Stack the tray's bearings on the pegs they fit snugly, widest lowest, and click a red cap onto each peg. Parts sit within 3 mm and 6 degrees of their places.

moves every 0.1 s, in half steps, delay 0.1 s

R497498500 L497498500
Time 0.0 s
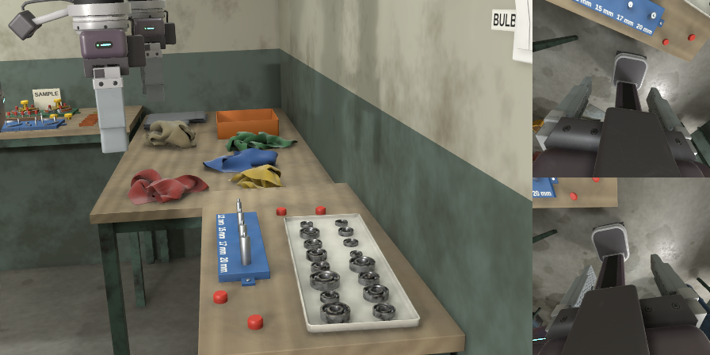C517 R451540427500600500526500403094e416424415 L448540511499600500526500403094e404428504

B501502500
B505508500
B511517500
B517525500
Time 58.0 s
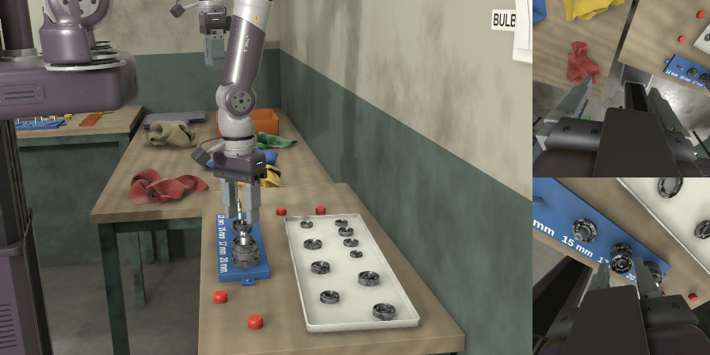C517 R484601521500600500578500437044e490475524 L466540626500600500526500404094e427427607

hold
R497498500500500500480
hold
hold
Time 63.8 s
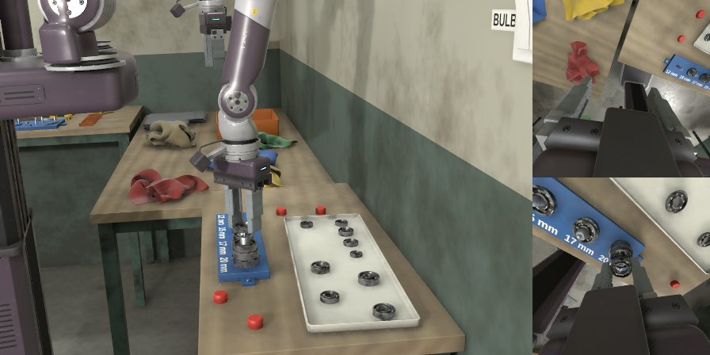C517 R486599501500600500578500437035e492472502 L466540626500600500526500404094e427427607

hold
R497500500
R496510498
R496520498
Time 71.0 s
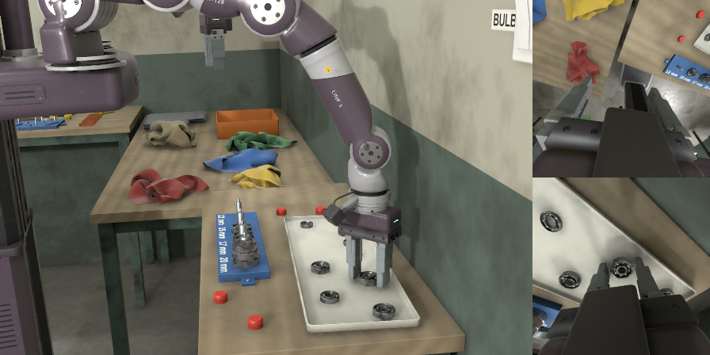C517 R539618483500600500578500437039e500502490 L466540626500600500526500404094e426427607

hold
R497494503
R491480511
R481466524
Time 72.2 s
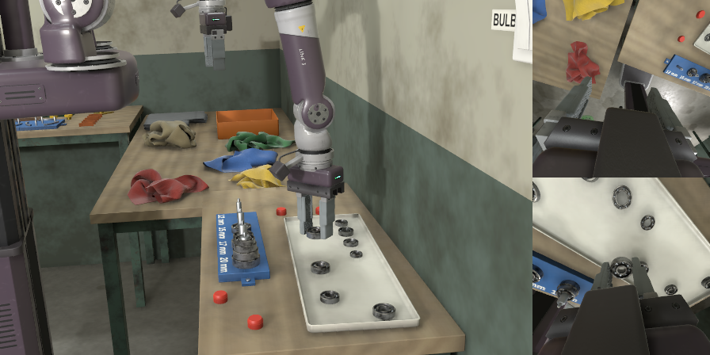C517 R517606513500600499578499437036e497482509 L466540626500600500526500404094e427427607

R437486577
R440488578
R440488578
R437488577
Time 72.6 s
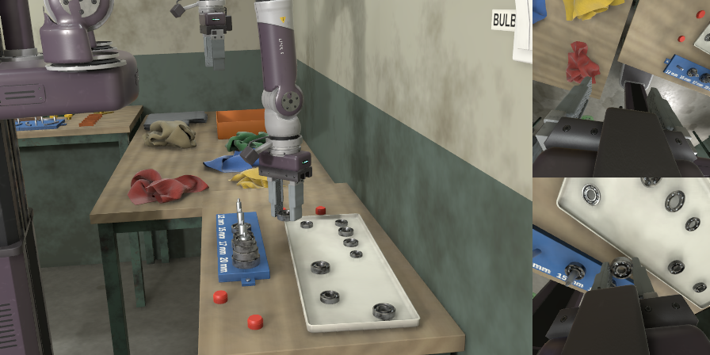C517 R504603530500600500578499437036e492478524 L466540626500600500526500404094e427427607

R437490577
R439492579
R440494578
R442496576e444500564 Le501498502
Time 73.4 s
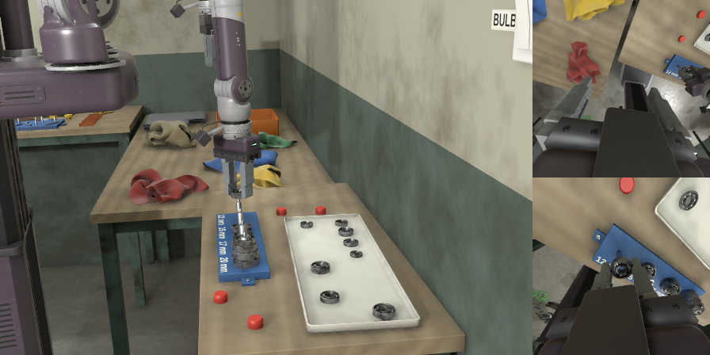C517 R480602560500600500578500437036e473475552 L466540626500600500526500404094e427427607

Re498500501
hold
hold
R499510498
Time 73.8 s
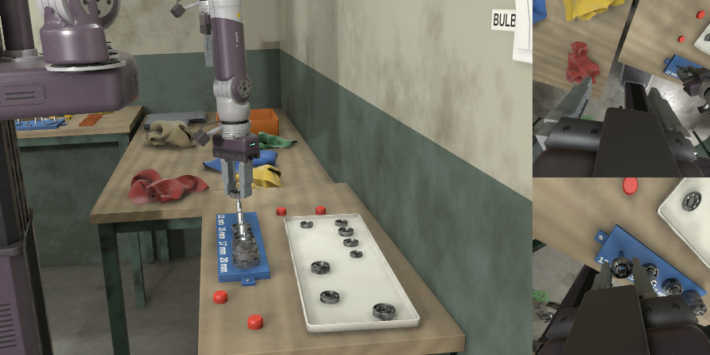C517 R480602561500600500578500437036e472476553 L466540626500600500526500404094e427427607

R499520498
R500518497
R500514497
R499512498
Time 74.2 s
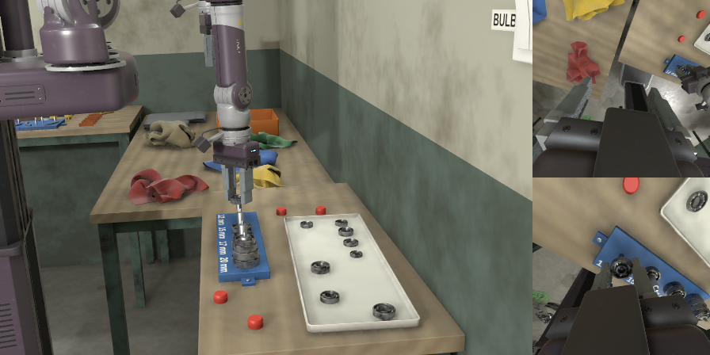C517 R480606561500600500578500437036e472479554 L466540626500600500526500404094e427427607

R499512498
hold
hold
hold
R497504497500500500510
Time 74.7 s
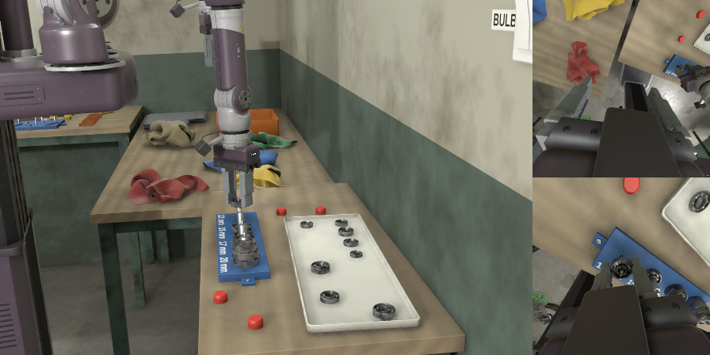C517 R480607561500600500578500437036e473481554 L466540626500600500526500404094e427427607

R497504497500500500505
hold
hold
R499490498
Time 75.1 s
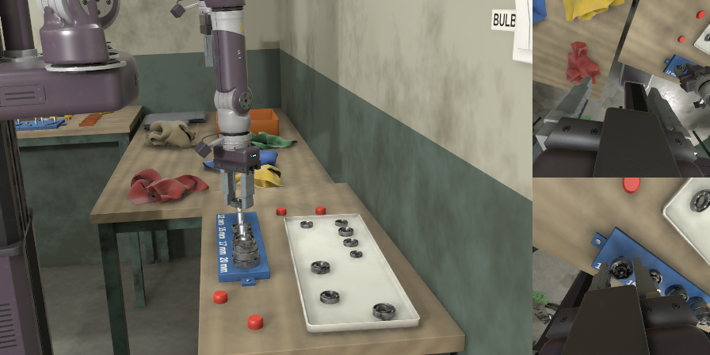C517 R480608561500600500578500437041e473482554 L466540626500600500526500404094e427427607

R499474498
R499472498
R499486498
hold
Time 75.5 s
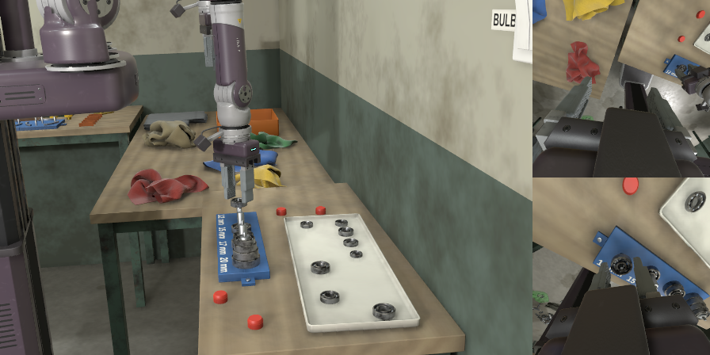C517 R480604561500600500578500437041e472478553 L466540626500600500526500404094e427427607

hold
hold
R499498498502500499478
hold
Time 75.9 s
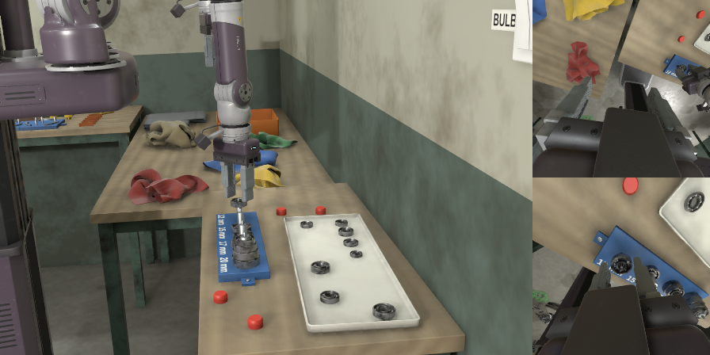C517 R481604561500600500578500437041e472478553 L466540626500600500526500404094e427427607

R497498497500500500500
hold
hold
hold
hold
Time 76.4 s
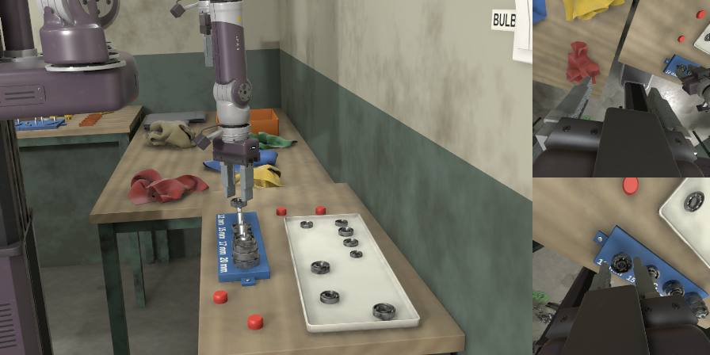C517 R480604561500600500578500437026e472477553 L466540626500600500526500404094e427427607

hold
R499500498
R499508498
R499518498
R500524497
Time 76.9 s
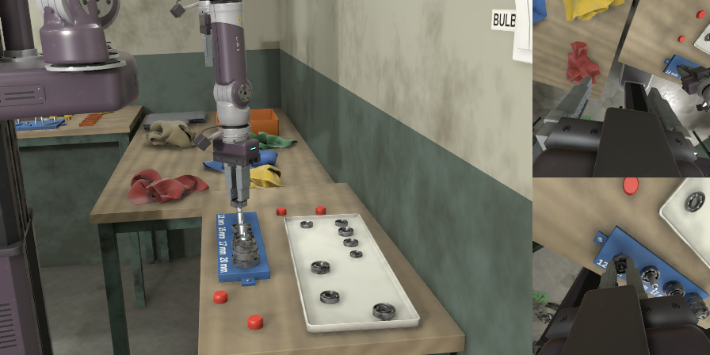C517 R480604561500600500578500437019e472478553 L466540626500600500526500404094e427427607

R500532497
R499538498
R499536498
R499532498
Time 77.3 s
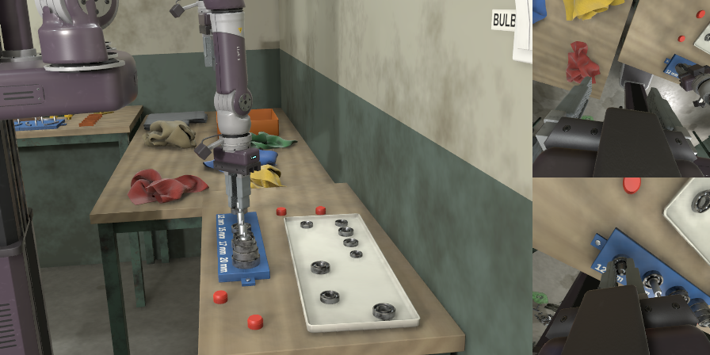C517 R480610561500600500578500437019e473483554 L466540626500600500526500404094e427427607

R499526498
R499518498
hold
R500510497
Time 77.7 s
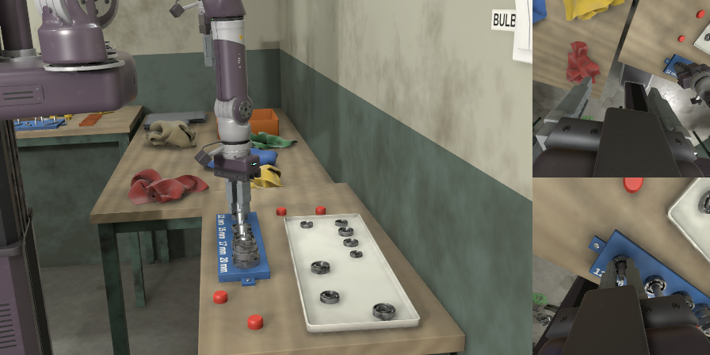C517 R480612561500600500578500437019e473486554 L465540626500600500526500404094e427427607

R500502497
R499500498
hold
hold
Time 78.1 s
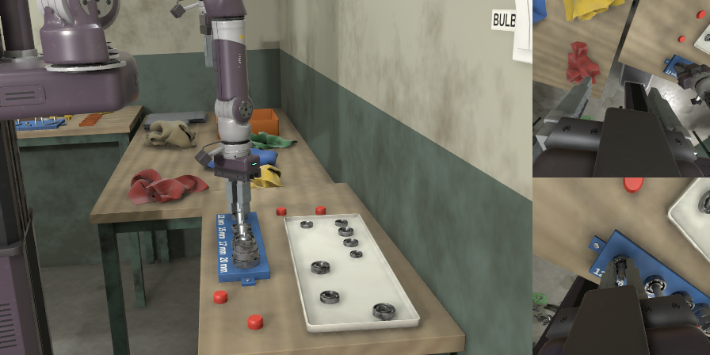C517 R480612561500600500578500437019e473486554 L466540626500600500526500404094e427428607

hold
R502456493500500500524
R507416484
R522420458
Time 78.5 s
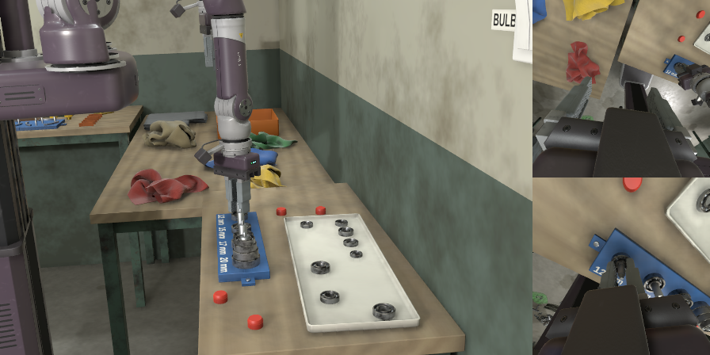C517 R481609561500600500578500437019e473482553 L466540626500600500526500404094e427427607

R538448431
R548476414
R554496409
R555510411
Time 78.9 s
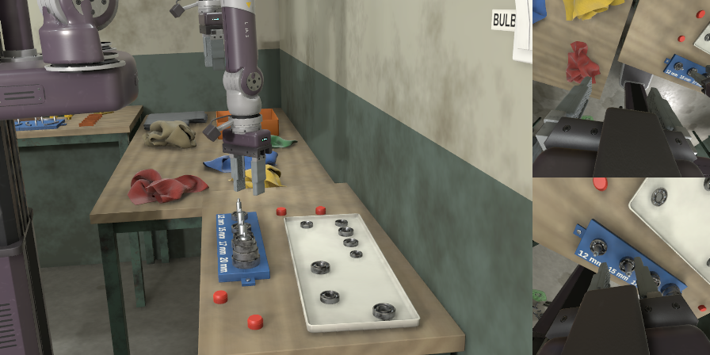C517 R488597548500600500578500437043e479470542 L466540626500600500526500404094e427427607

R554516409
R554520409
R554524412e549526421 Le500500500
R555526413e548528424 Le500502500
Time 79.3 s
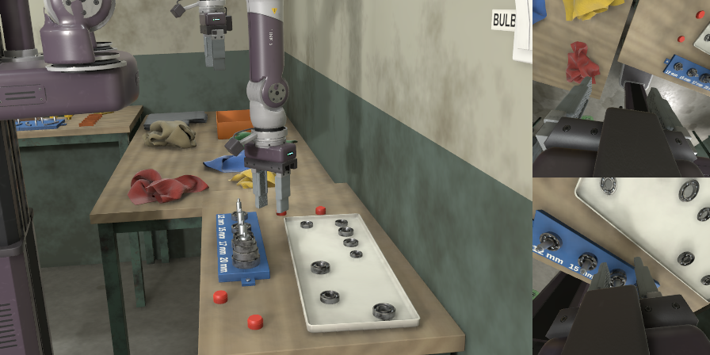C517 R500601528500600500578500437043e491474525 L466540626500600500526500404094e426427607

R558528414e543532424 Le500504500
R558530414e531536423 Le500504500
R555530416
R547526428
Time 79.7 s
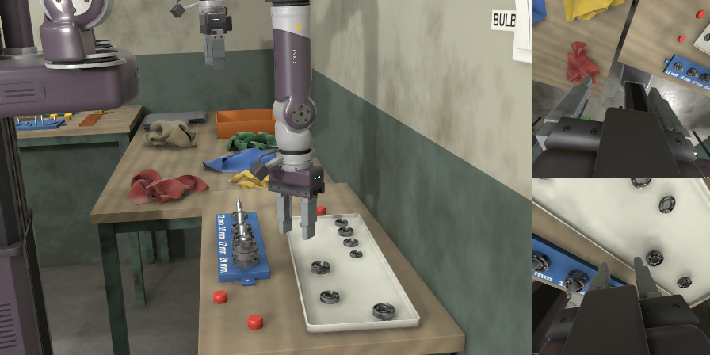C517 R511607509500600500578500437043e501481509 L466540626500600500526500404094e426428607

R534520444
R518510469
hold
R499498498
